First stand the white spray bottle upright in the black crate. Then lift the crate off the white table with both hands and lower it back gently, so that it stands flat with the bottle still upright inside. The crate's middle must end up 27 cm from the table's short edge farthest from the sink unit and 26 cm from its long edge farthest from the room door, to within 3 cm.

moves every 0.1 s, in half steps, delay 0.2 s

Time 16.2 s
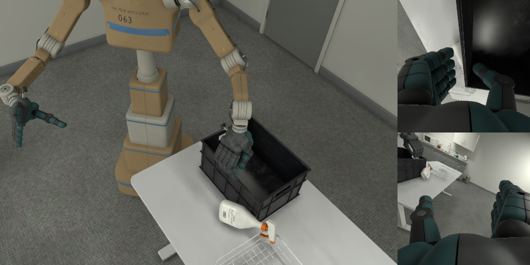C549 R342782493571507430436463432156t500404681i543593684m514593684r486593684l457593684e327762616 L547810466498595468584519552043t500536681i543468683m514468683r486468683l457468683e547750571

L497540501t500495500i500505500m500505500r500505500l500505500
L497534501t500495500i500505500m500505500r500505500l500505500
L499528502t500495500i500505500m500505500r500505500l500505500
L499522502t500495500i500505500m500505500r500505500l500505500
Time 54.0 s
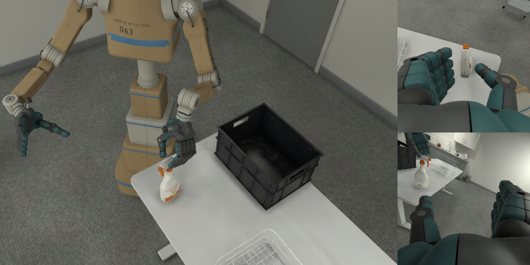C549 R342797493571507430436463432156t500404681i543593684m514593684r486593684l457593684e327777616 L478805474474586457422507562050t500541680i543464684m514464684r486464684l457464684e522782575

L496514495t500495500i500506500m500506500r500506500l500506500
L500510497t500495500i500505500m500505500r500505500l500505500
L500504500t500495500i500505500m500505500r500505500l500505500
Lt500495500i500505500m500505500r500505500l500505500
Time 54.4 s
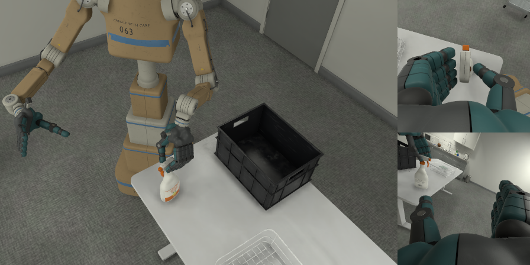C549 R342797493571507430436463432156t500404681i543593684m514593684r486593684l457593684e327777616 L477809472474586457422507562038t500536680i543472684m514472684r486472684l457472684e519783575

Lt500495500i500505500m500505500r500505500l500505500
Lt500495500i500505500m500505500r500505500l500505500
Lt500495500i500505500m500505500r500505500l500505500
Lt500495500i500505500m500505500r500505500l500505500
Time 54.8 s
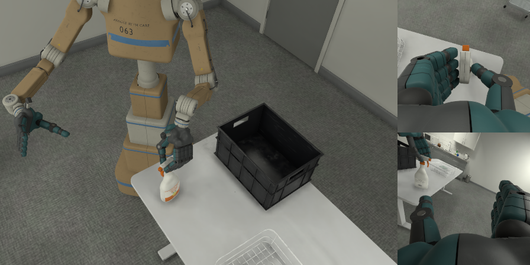C549 R342797493571507430436463432156t500404681i543593684m514593684r486593684l457593684e327777616 L477810472474586457422507562027t500531680i543477684m514477684r486477684l457477684e519783575

Lt500495500i500505500m500505500r500505500l500505500
Lt500501500i500505500m500505500r500505500l500502500
Li500506500m500501500r500500499l500500499
Li500506499r500500499l500499499
Li500506499
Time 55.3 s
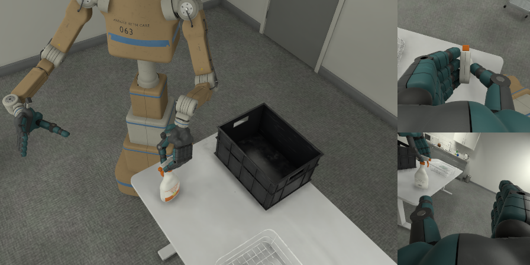C549 R342797493571507430436463432156t500404681i543593684m514593684r486593684l457593684e327777616 L477810472474586457422507562022t500530681i543482684m514482684r486482684l457482684e519783575

hold
Lr500499500
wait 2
Li500502500
Lt500491498i500504499m500504499r500504499l500504499
Lt500482494i500508497m500508497r500508497l500508497
Lt500476490i500511496m500511496r500511496l500511496
Lt500477491
Lm500511496r500511496l500511496
Li500511496
hold
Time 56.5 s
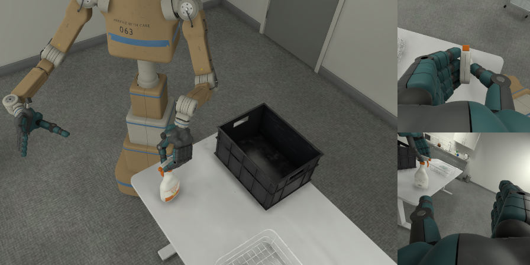C549 R342797493571507430436463432156t500404681i543593684m514593684r486593684l457593684e327777616 L477810472474586457422507562018t500528680i543484683m514484683r486484683l457484683e519783575

hold
L507486505500498500500
L511476505500494500500
L515460506499492502500
L521448508499490502500
L528432512500488500500
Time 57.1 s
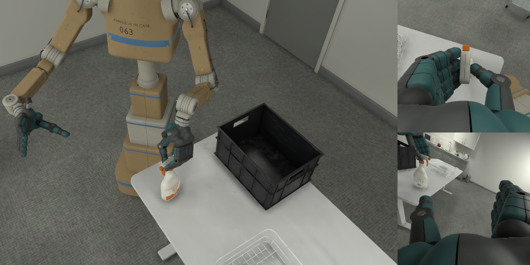C549 R342797493571507430436463432156t500404681i543593684m514593684r486593684l457593684e327777616 L479806473475586456419507559018t500528680i543484683m514484683r486484683l457484683e521782575

L534424514500484500500
L540416513500482500500
L543410516500480500500
L544402514500478500500
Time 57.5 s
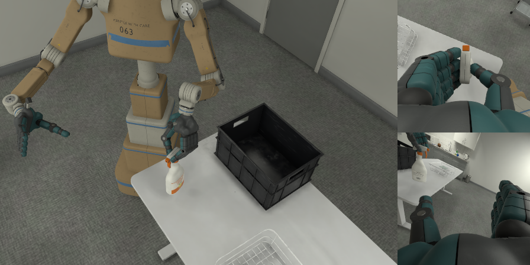C549 R342797493571507430436463432156t500404681i543593684m514593684r486593684l457593684e327777616 L486792475481586453413507549018t500528680i543484683m514484683r486484683l457484683e529777572

L546400515500478500500
L552404517502476501500
L556406518502474501500
L561410521500472500500
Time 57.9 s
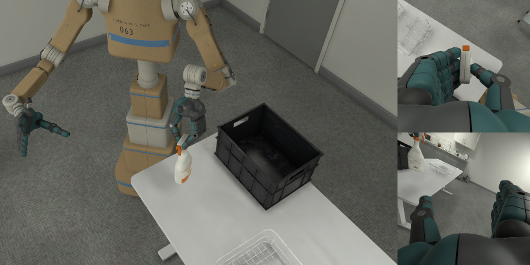C549 R342797493571507430436463432156t500404681i543593684m514593684r486593684l457593684e327777616 L497772478489586450406507532018t500528680i543484683m514484683r486484683l457484683e541765567

L567416523500468500500
L574424523500466500500
L579434524501464498500
L580444525503464500500
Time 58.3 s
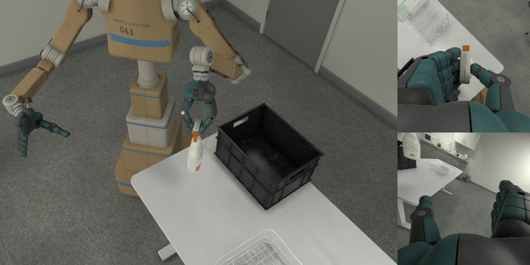C549 R343796493571507430436463432156t500404681i543593684m514593684r486593684l457593684e327777616 L511755482501586449401507509018t500528680i543484683m514484683r486484683l457484683e555749565

L579454527502464501500
L579464527500464500500
L580470525500464500500
L582478526500464500500
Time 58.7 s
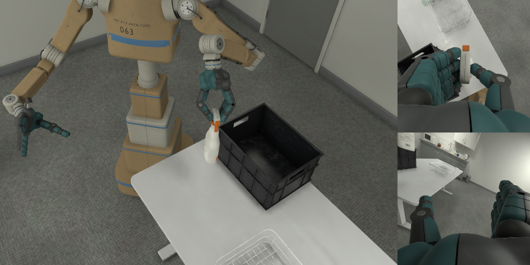C549 R343796493571507430436463432156t500404681i543593684m514593684r486593684l457593684e327777616 L529747487515586452402507481018t500528680i543484683m514484683r486484683l457484683e567734571

L581484528501464498500
L581488528501464498500
L581490528500464500500
L579490527500464500500
